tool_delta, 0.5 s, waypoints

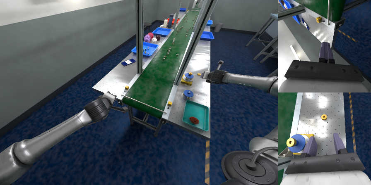R 542 488 581, 24 61 75, 95 0 -31, 50. L -156 442 324, 8 62 78, -47 71 -51, 0. Base. Head -38 50. Camera 591, 0 77 64, 100 0 0

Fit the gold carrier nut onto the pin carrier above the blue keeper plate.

R543501618500500499500 L500500500500500500501 B500500500 E500500
